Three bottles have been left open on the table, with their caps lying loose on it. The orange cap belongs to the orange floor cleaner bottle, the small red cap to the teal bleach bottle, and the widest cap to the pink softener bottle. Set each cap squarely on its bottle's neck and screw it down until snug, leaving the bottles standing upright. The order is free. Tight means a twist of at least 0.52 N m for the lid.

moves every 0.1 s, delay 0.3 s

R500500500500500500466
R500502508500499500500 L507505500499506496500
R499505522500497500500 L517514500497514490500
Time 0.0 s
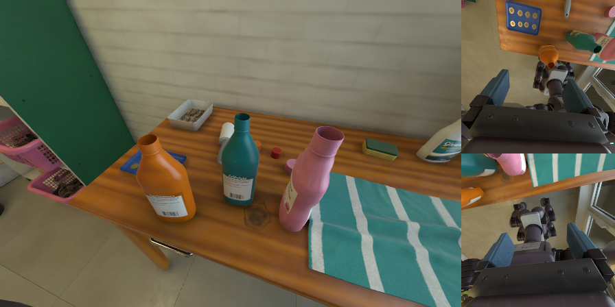C543 R545506262500600500595500469094e627477238 L452493324500600501595500468094e380488301

R498510537500496500500 L527524501496523484500
R497513548500495500500e491511526 L534530502496530479500
R498513553500494500500e488510527 L538532501498533475500
R498513555500493500500e488511527 L539533501501533473500
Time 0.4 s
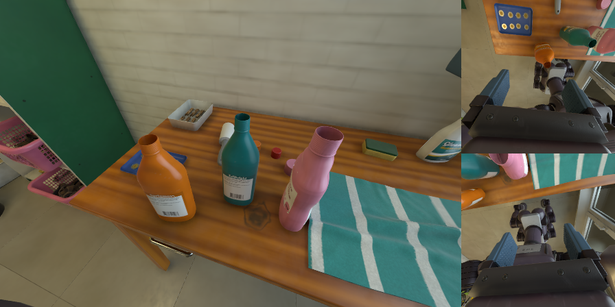C543 R545508270500600500596500472070e626479244 L458498324512599496587488452094e379490301

R497515555501493500500e486514529 L537536500504532472500
R497517554501493500500e485514528 L535540500506531471500
R498520553501493499500e485515527 L531543500508528471500
R498524550501493499500e485515525 L526545499509525472500
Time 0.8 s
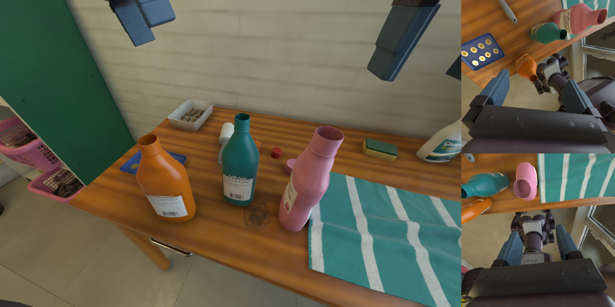C543 R544514292499600500598501481060e621484255 L474512325541590484547464419094e378496302

R498531547500493500500e486518524 L519548498510522474500
R498535544500494500500 L514550498510518476500
R498539541501494500500 L510551498511515477500
R498541538501493500500 L508551497511514478500e496519502
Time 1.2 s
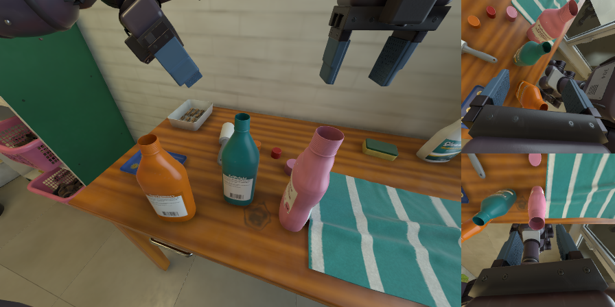C543 R543525315500600499600500492060e615491266 L486532324566569472494467406094e376503303

R498543537501493500500 L506550497511512479500e499520504
R498543537501493500500 L506549497511510481500e501524506
R498543537501493500500 L504541498509508484500e501524506
R498543537500493500500 L503529498507506488500e502522505
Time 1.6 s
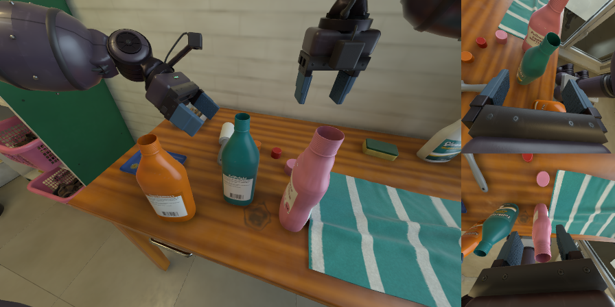C543 R542542331500600500600500501060e610500274 L489553323579551467469487406094e375511304

R499544537500494500500 L502515499504503493500e500515502
R498543536501494500500 L501506499
R498544534501494500500
R499546532501493500500
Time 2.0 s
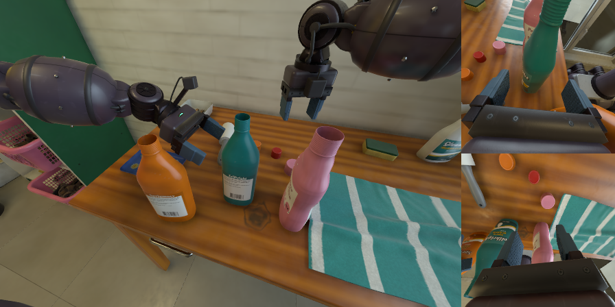C543 R542558344500600499600500509060e602511282 L490563322583542465461500408094e376520306

R499549524501494500500
R499551514501495500500
R500545506501497500500
R500534501501498500500
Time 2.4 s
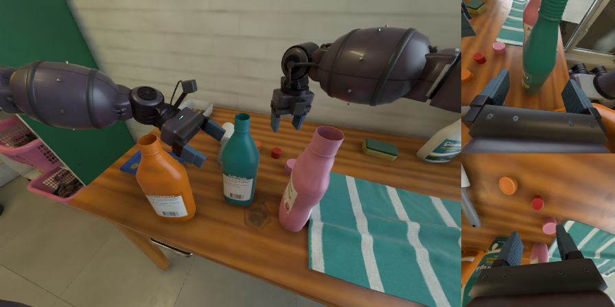C543 R541576357500600499598500518060e593522288 L490563322584542465461500408094e376520306

R500519500
R499508500500499500500
hold
R500500500
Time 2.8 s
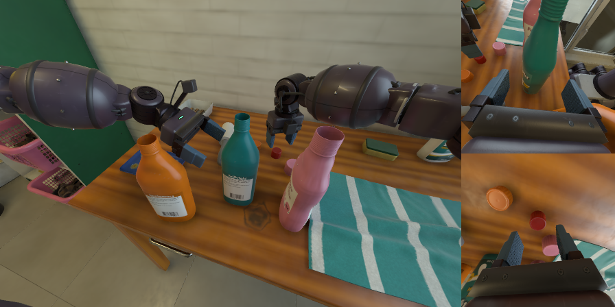C543 R541591358500600500598500521060e591530288 L490563322584542465461500408094e375520306

hold
hold
hold
R500510502 L509503498
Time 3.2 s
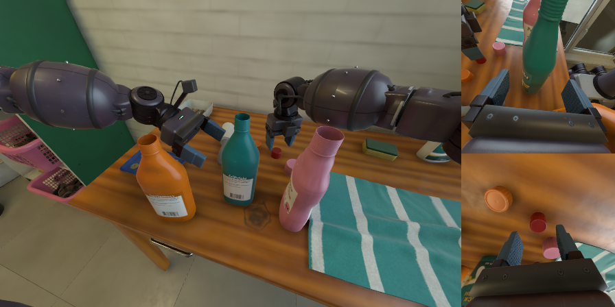C543 R541591358500600500598500522060e591530288 L490563322583542465461500408094e375520306

R501520504 L518507496e509516510
R501526503 L523511493e512523512
R500523502 L523512492e512523512
R500518500 L523510490
R500516500 L523511491
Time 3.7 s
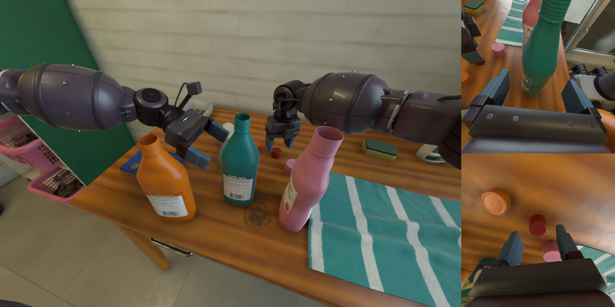C543 R541598359500600500598500522060e589534289 L496566321583542464461499408094e379526309

R500510501 L518509493
L513506494
hold
hold
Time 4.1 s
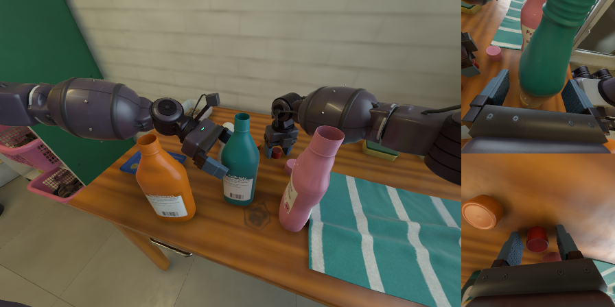C543 R541604359500600500598500522060e588537289 L505570317583542465461500408094e384531314

L500501501
R500500500500500500460 L500500500500500500460
R500499500500500500460 L500500500500500500460
R500500500500500500460 L500500500500500500460
